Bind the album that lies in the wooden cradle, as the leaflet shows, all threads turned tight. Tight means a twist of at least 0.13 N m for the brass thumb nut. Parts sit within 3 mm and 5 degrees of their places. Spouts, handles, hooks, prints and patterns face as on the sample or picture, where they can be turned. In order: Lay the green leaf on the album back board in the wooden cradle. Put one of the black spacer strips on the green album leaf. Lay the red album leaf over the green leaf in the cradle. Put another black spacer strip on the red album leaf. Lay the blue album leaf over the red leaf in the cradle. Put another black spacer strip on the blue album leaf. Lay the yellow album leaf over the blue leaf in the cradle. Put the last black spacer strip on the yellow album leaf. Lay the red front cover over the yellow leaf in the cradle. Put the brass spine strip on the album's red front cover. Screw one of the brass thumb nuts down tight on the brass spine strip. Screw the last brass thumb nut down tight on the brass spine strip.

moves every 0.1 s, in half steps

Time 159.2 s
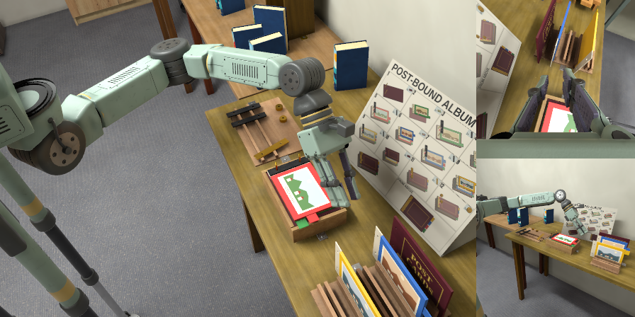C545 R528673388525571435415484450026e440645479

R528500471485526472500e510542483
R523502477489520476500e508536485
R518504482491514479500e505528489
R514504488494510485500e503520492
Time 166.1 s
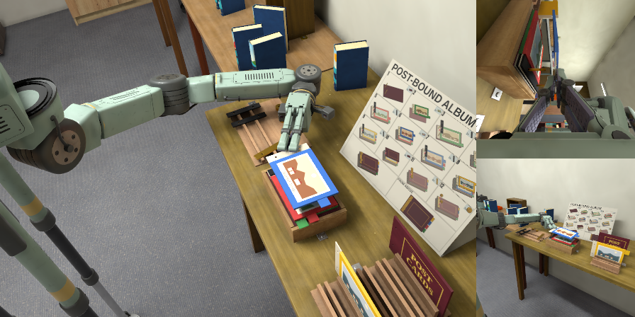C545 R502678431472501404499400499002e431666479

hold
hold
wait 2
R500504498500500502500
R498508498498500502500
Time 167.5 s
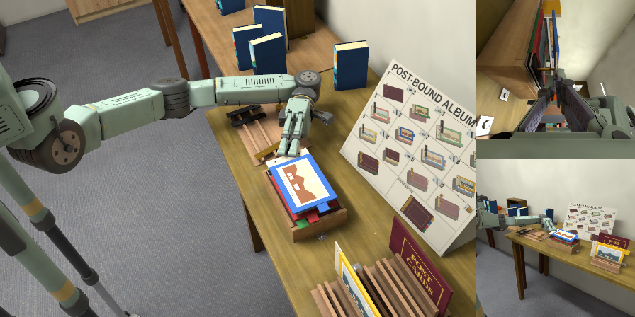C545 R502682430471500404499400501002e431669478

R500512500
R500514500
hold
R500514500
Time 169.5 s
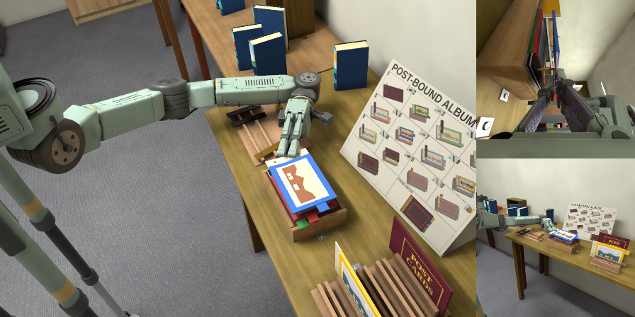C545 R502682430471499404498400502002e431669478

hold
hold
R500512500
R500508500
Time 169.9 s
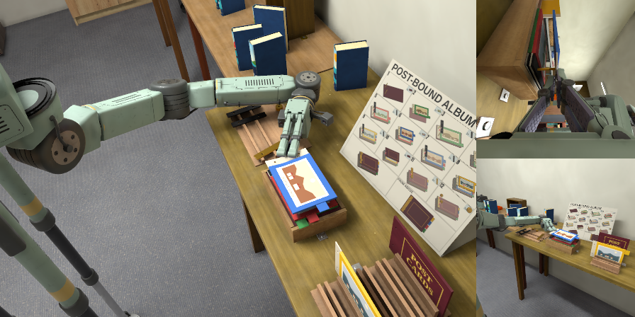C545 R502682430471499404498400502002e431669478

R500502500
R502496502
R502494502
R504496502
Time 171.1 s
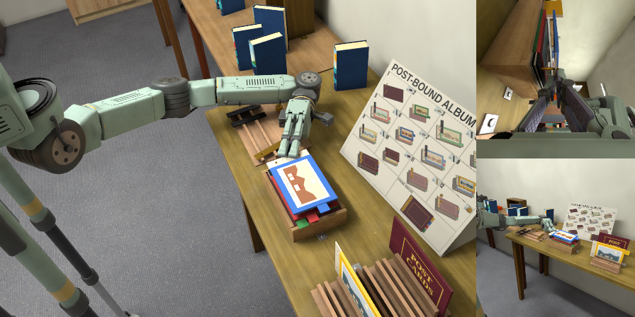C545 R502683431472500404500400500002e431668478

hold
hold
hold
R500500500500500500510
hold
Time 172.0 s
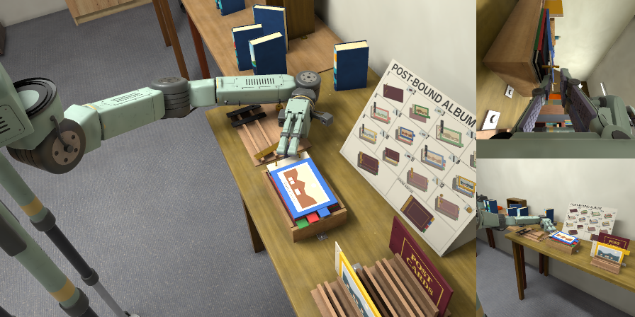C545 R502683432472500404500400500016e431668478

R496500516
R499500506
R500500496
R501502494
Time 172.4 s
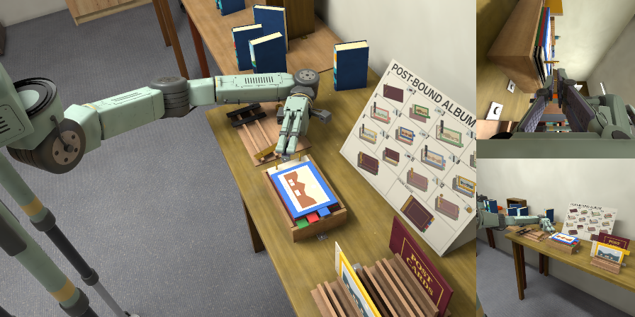C545 R501683434472500404500400500006e431668478

R500502496
R502502496
R500500498502498500500
R500500502506496499500
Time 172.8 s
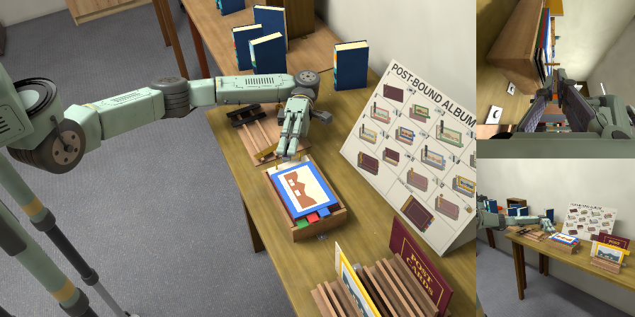C545 R501684433472500404500400500006e430668478

R497498510512494498500
R494494513518492498500
R491492521529488497500
R489490525537482495500
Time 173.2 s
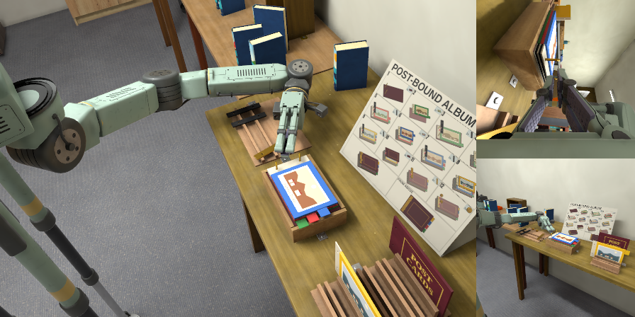C545 R500683436478514403499401486006e425664484

R488488531543480493500
R486490534545478494500
R484490534547478492500
R484492534549478492500
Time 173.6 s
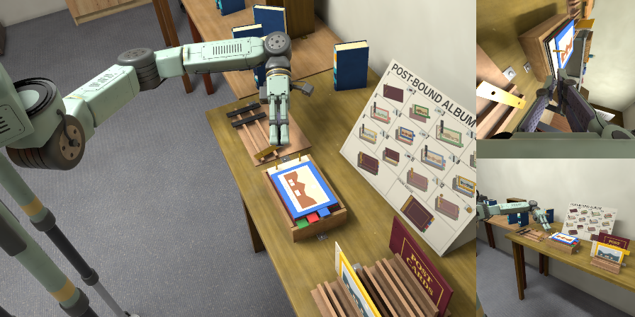C545 R497681442494546411498411455006e410652493

R483492536547478494500
R483492538547478494500
R481492536547478494500e439416517
R482494534547480494500
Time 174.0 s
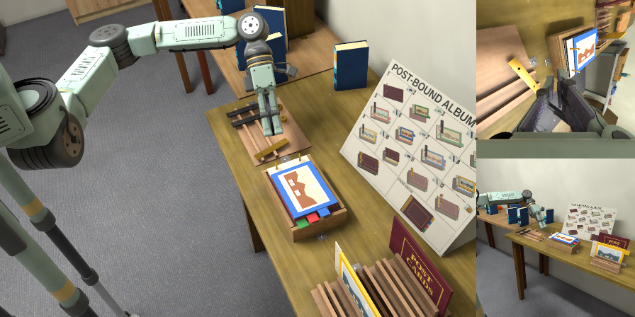C545 R494679449508570429503429430006e397636498

R481496536547480494500
R481498538547478492500
R481500538547478492500
R481502536547478494500
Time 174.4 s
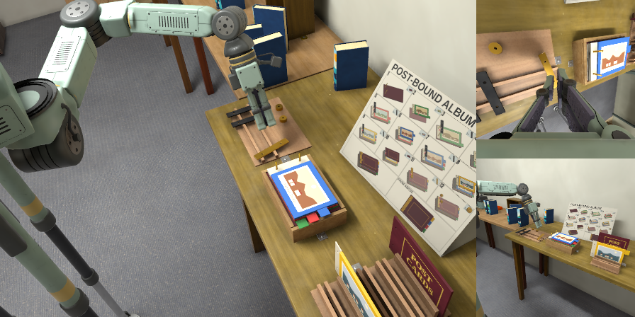C545 R490679457522589460513457411006e387618497

R482506534547480494500
R482512530543482493500e486436482
R487514525535484494500e495472491
R489514521529486496500e502490496
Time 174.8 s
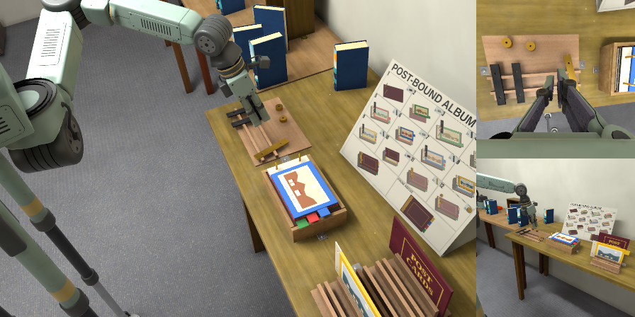C545 R486681464530595498527490404006e384606494

R494512513520490498500e506494499
R497510508512494499500e506506503
R498506504506496499500e501514504
hold
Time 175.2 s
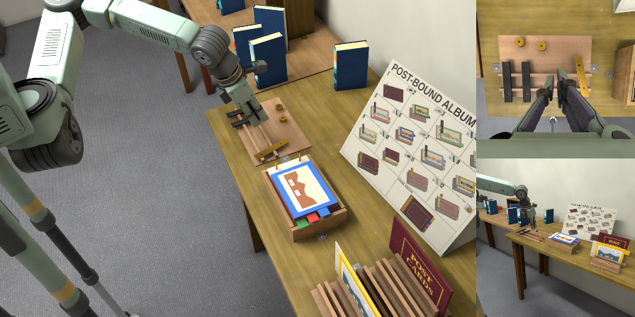C545 R485683466531595509532499405006e384606494

R500500500
hold
hold
hold
R500500502500500500522
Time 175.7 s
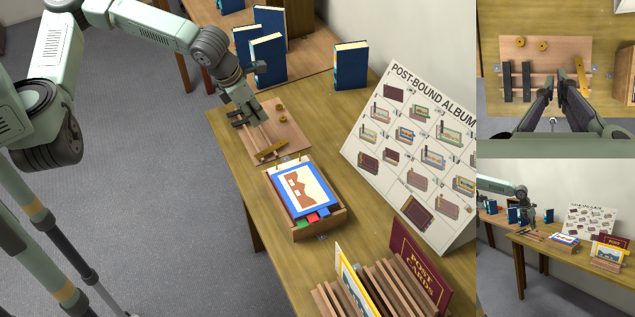C545 R485683466531595510532499405006e384607495

R497502506
R494504519
R487508537
R481518554500502502500
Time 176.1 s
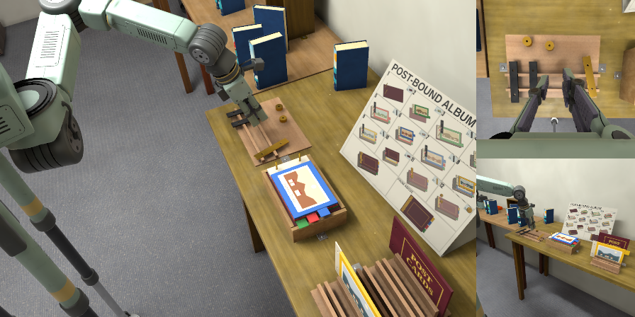C545 R483684472531595510532499405028e381608495

R478526560
R481534554
R485536542502500500500
R491532523
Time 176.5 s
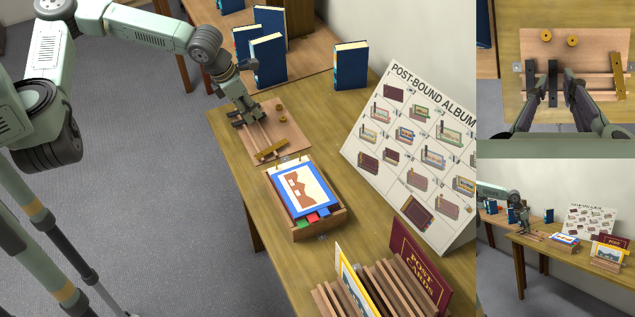C545 R480691482530595510531500405028e375612496

R497524510
R498518502
R500512500
hold
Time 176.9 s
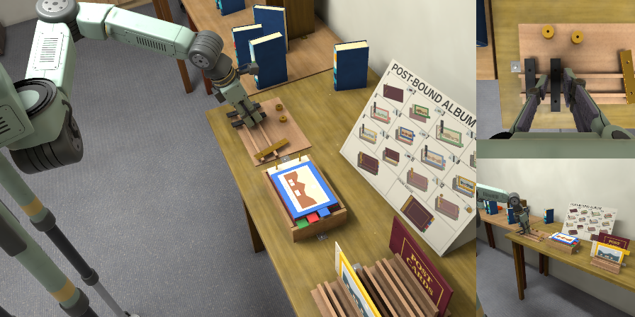C545 R479695483530595510531500405028e375614496

R500502500
hold
hold
R500500500500500500472
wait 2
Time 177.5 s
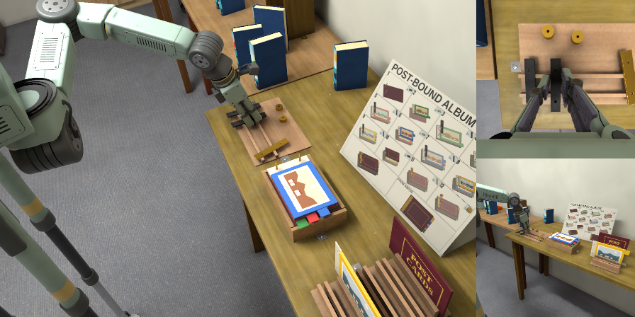C545 R479695483530595510531500405018e375614496

hold
hold
hold
R500496500
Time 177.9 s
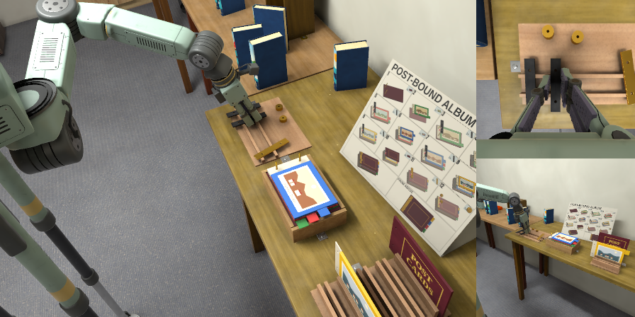C545 R479695483530595510531500405018e375614496

R500488498
R503474492
R506460487
R509448475
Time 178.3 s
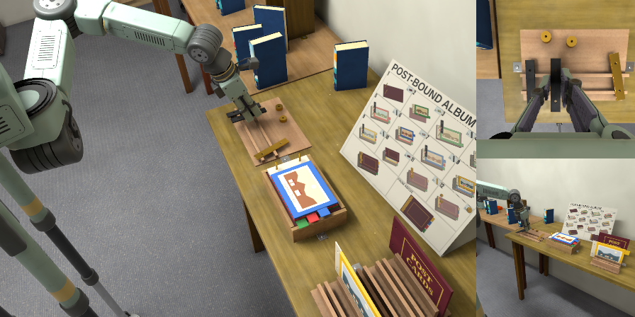C545 R480690481530595510531500405018e375612495

R513440459
R519440444
R525444431e541482497
R528458421e552504502
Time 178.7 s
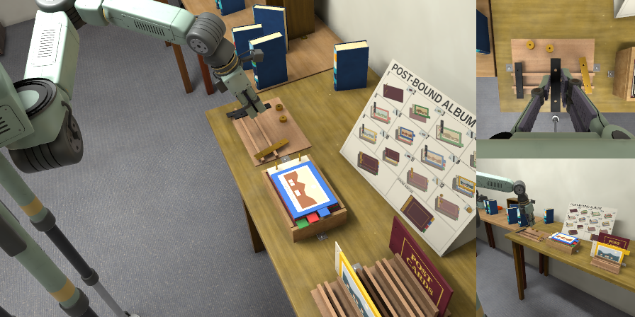C545 R484676468530595510531501405018e381605494

R531472411e564500500
R532486407
R532494403
R532502403e588516493
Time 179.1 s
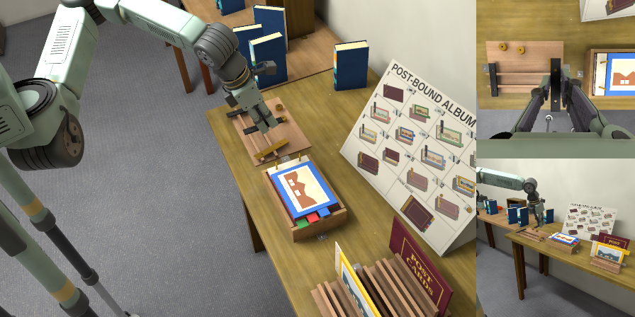C545 R491673448530595511531501405018e396603493

R531506413e586530492
R527508425e574518487
R520508440
R513506457
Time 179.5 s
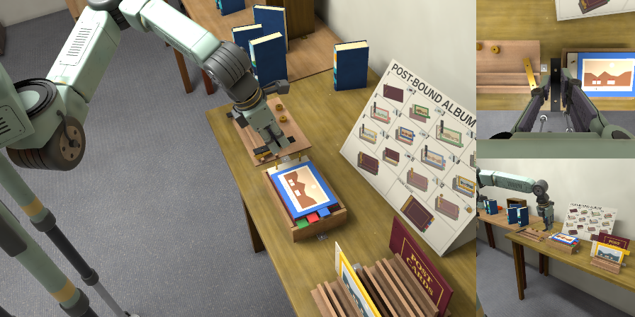C545 R496675433530595510531501405018e412607490

R509506475
R505504489
R500502496
hold
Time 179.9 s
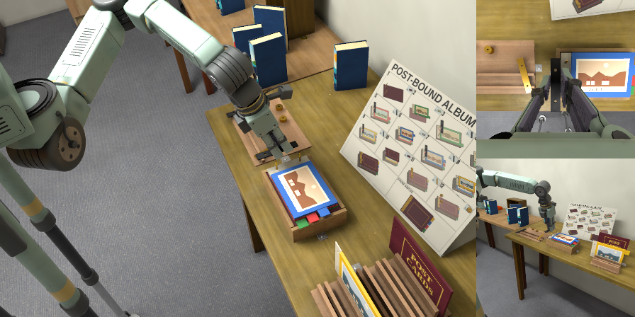C545 R497676430530595510531500405018e416607489

hold
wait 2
R504500497
R511500493
R518502488
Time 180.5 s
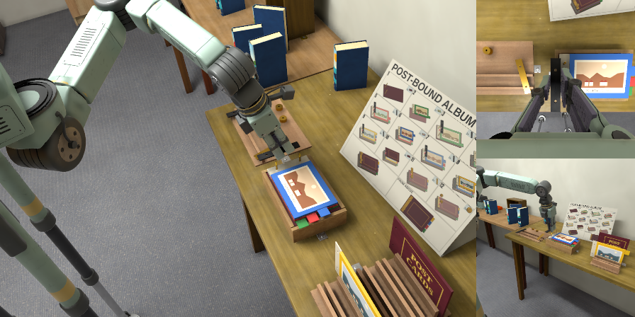C545 R498676430530595510531500405018e417607488

R522504485500498498500
R522506485
R518506488
R509506493
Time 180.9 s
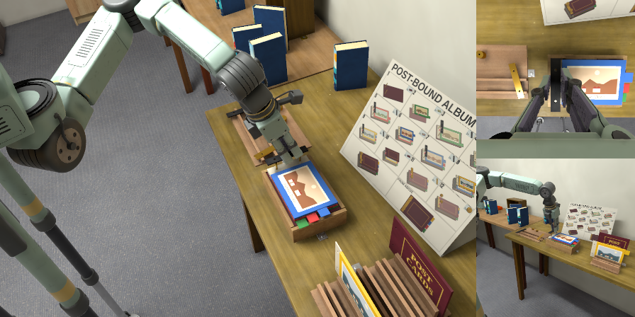C545 R502677427531595511532500405018e422607486

R504506499
R500506500
R500506500
R500506500
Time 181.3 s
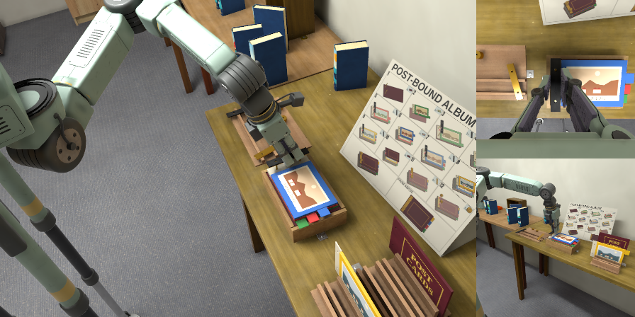C545 R503678426531594510532500405018e423608486

R500506500
R500508500
R500508500
R500506500
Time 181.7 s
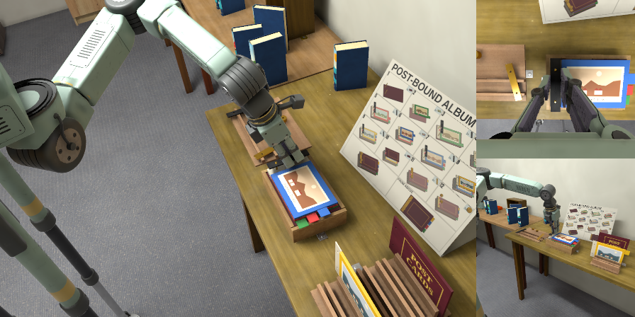C545 R503680426531595510532500405018e423609486

hold
hold
hold
R500500500500500500510
R500500500500500500508
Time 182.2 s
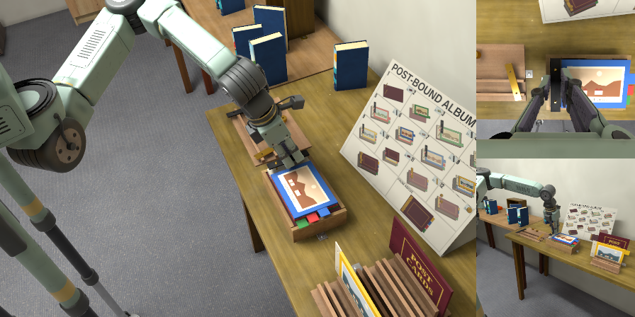C545 R503680426531594510532500405020e423609486

hold
hold
R500492500
R500478500
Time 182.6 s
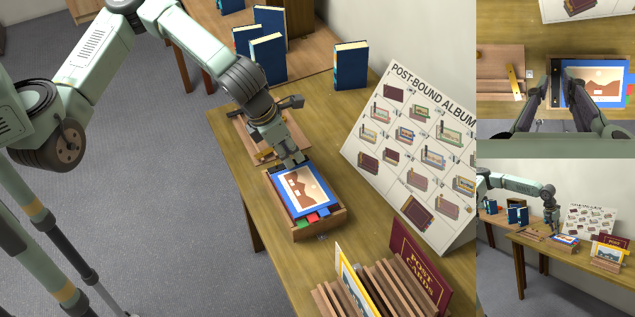C545 R503679426531594510532500405026e423609486

R500464502
R500458500
R500466500
R500484500
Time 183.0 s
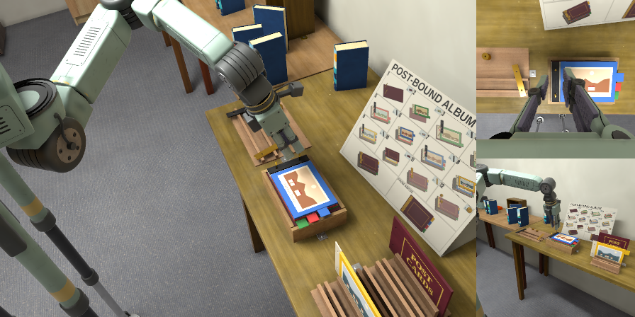C545 R503671427531594510532500405026e422605486

hold
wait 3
R500500498
R501502494498506502500
R504506486496514501500
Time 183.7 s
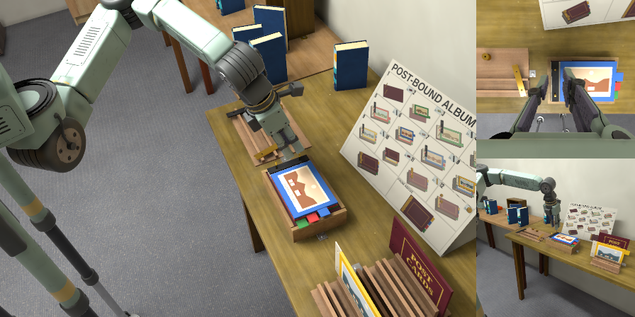C545 R503671426531595509530500405026e422605486

R507508477494522501500
R508512465492530503500
R512514455488540501500
R513516447486548498500
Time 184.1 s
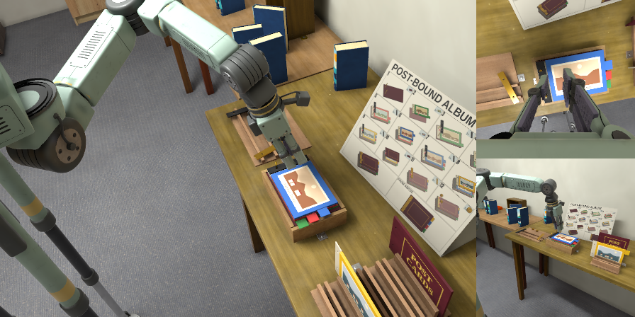C545 R505674419530595497509494401026e424611487

R514514439482552496500
R515512431481556494500
R515510429479560487500
R515508429480562483500
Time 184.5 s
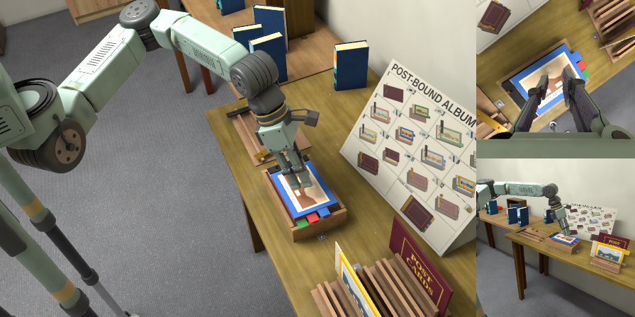C545 R508676405529592472468482407026e427623487

R515504429478560479500
R517500432479558473500
R516496434478554469500
R516494439478548469500e509568489
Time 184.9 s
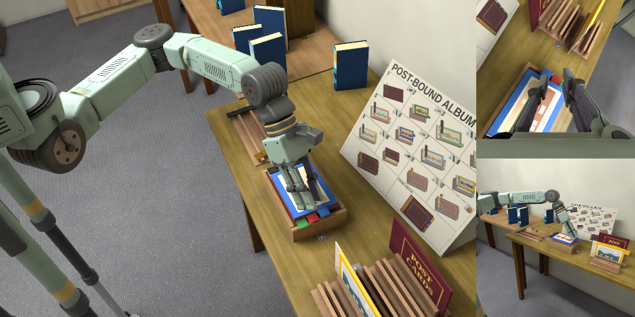C545 R511677391527581447430479432026e431639486

R513494443480544467500e507560489
R512494451482538468500e505554489
R511494459484532470500e503552488
R510492465485526472500e504548486
